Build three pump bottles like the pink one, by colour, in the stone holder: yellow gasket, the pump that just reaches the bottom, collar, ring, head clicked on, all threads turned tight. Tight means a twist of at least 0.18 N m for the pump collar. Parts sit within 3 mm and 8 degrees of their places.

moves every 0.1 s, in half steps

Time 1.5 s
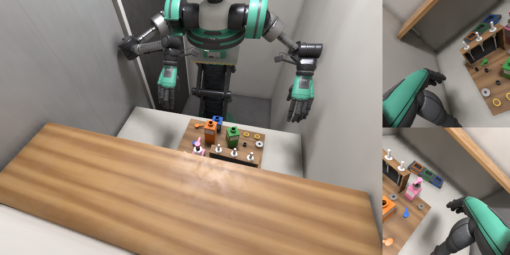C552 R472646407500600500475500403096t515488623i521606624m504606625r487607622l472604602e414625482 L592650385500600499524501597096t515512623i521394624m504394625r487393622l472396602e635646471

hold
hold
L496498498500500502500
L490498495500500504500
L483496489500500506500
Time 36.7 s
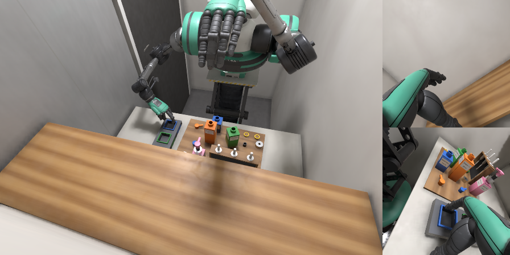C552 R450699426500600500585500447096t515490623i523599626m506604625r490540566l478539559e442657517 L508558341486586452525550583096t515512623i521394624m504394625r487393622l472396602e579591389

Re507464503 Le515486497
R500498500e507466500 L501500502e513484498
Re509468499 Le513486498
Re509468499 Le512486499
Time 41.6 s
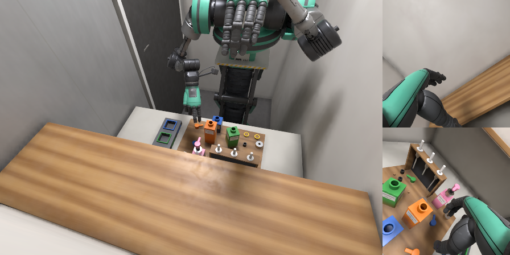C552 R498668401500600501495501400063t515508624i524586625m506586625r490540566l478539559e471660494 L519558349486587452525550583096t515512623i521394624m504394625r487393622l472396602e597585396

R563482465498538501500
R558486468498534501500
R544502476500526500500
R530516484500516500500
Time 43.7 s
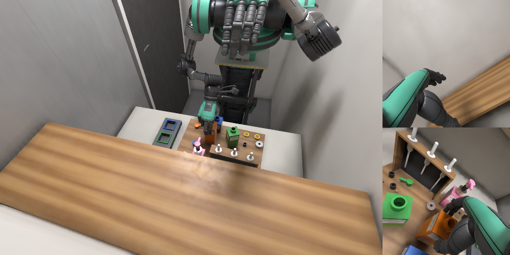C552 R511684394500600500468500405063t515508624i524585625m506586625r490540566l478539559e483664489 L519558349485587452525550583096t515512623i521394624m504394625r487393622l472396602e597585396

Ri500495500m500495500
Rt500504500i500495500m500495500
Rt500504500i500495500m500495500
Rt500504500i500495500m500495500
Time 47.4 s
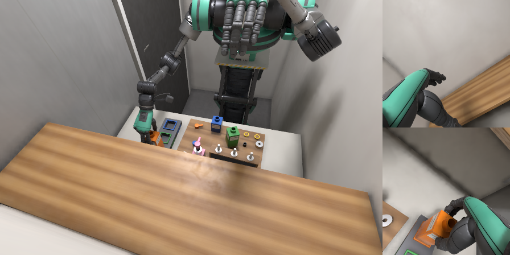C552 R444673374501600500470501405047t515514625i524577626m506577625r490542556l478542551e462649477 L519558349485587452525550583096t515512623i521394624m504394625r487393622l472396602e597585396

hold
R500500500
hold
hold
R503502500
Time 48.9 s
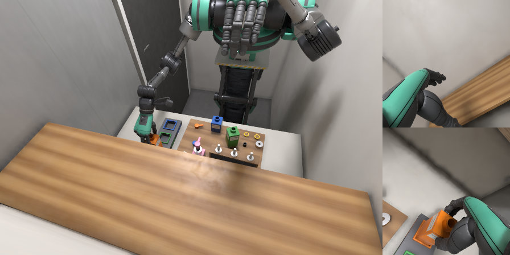C552 R443678374501600500470500405047t515514625i524577626m506577625r490542556l478542551e463650478 L519558349485587452525550583096t515512623i521394624m504394625r487393622l472396602e597585396

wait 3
R500506500
R501514502
R501520502
R500518500
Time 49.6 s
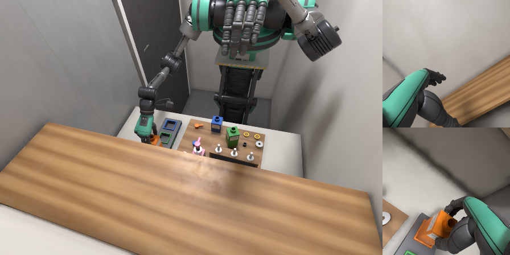C552 R443680374501600500470500405047t515514625i524577626m506577625r490542556l478542551e463651479 L519558349485587452525550583096t515512623i521394624m504394625r487393622l472396602e597585396

R500516500
R500512500t500510499i500495499m500496499
Rt500503500i500498500m500499500
Rt500499500i500501500m500501500
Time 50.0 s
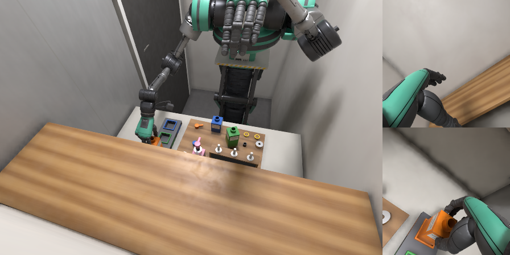C552 R443683374501600500470500405048t515514625i524577626m506577626r490542556l478542551e463651479 L519558349485587452525550583096t515512623i521394624m504394625r487393622l472396602e597585396

Rt500499500i500501500m500501500
Rt500498500i500502500m500502500
Rt500498500i500503500m500503500
Rt500495500i500507500m500506500r500499501l500499501
Rt500496500r500499504l500500503
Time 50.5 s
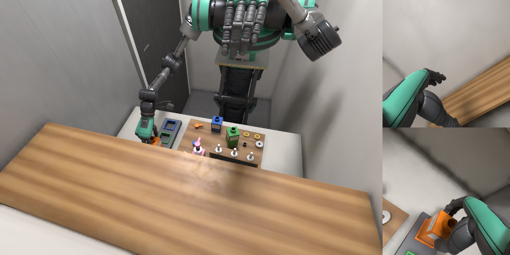C552 R443683374501600500470500405058t515509625i524583626m506582626r490542557l478541552e463651479 L519558349485587452525550583096t515512623i521394624m504394625r487393622l472396602e597585396

Rt500498500i500504500l501498505
Rr500499507l500499503
R501496502t500501500l501498504
R501476502r500499505
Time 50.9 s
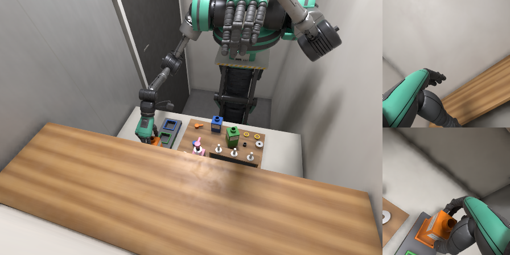C552 R443682374501600500470500405061t515509625i524585626m506584626r490540564l478539557e463651479 L519558349485587452525550583096t515512623i521394624m504394625r487393622l472396602e597585396

R503452500t500499500i500501500m500502500r500500502l501499503
R513426501500498500500r500500501
R530418504501496502500
R559432507501492502500l500500501
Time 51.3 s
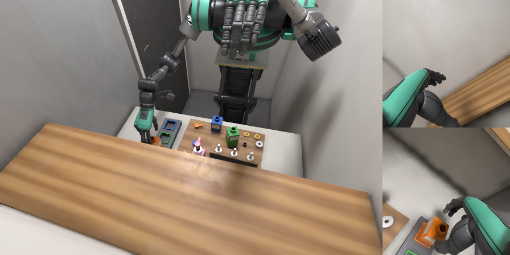C552 R447668374500600500471500404063t515508625i524586626m506586626r490540566l479539559e462649477 L519558349485587452525550583096t515512623i521394624m504394625r487393622l472396602e597585396

R585456513500488500500
R601470514502486499500
R602474513502486499500
R602480513502486499500
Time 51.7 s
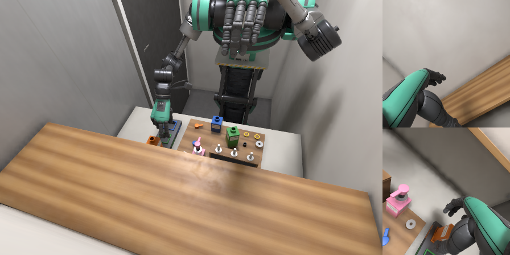C552 R467661377500600500480500402063t515508625i524586626m506586626r490540566l478539560e464651476 L519558349485587452525550583096t515512623i521394624m504394625r487393622l472396602e597585396

R604486515500486500500
R604492515500486500500
R604496515499486498500
R604500515500486497500
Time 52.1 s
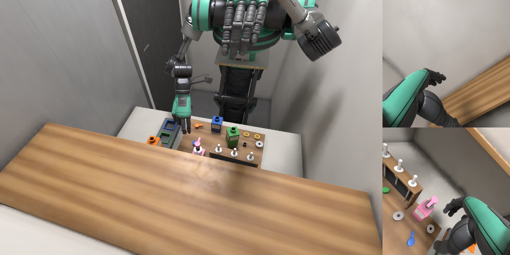C552 R488660380500600500490500400063t515508625i524586626m506586626r490540566l478539560e469654475 L519558349485587452525550583096t515512623i521394624m504394625r487393622l472396602e597585396

R604500515502486499500
R602504513500486500500
R602508513500486500500
R598526514500486500500
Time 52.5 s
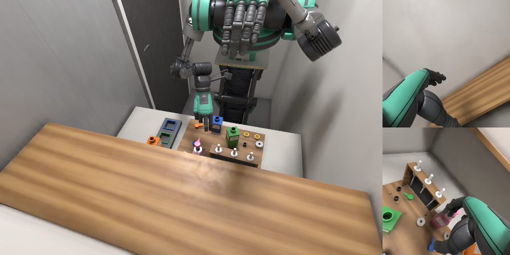C552 R510662383500600500500500400063t515508625i524586626m506586626r490540566l478539560e475657473 L519558349485587452525550583096t515512623i521394624m504394625r487393622l472396602e597585396

R594540515500486500500
R591550514500486500500
R588552514500486500500
R581552511499488498500
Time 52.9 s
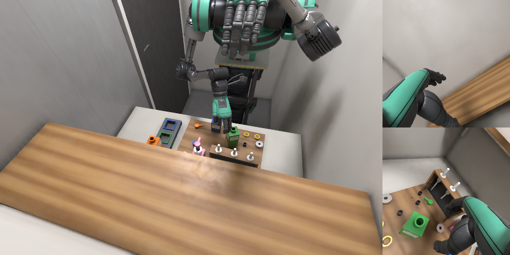C552 R528672386499600500510500401063t515508625i524586626m506586626r490540566l478539560e482660473 L519558349485587452525550583096t515512623i521394624m504394625r487393622l472396602e597585396

R571552511500490497500
R551548506499492498500
R530542504500494500500
R512524504
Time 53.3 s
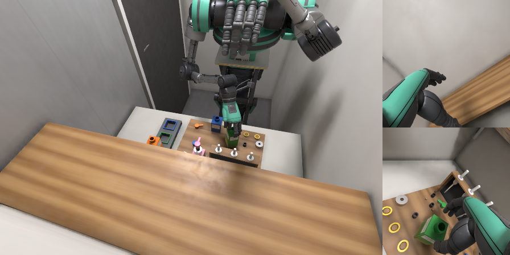C552 R538682387500600500515500401063t515508625i524586626m506586626r490540566l478539560e487662476 L519558349485587452525550583096t515512623i521394624m504394625r487393622l472396602e597585396

R503508500
R500500500
hold
R500500500
R498512501
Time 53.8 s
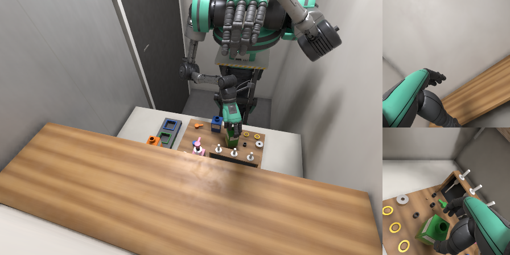C552 R538682387500600500515500401063t515508625i524586626m506586626r490540566l478539560e487663476 L519558349485587452525550583096t515512623i521394624m504394625r487393622l472396602e597585396

R500524503
R501530502
R500530500
R500524500
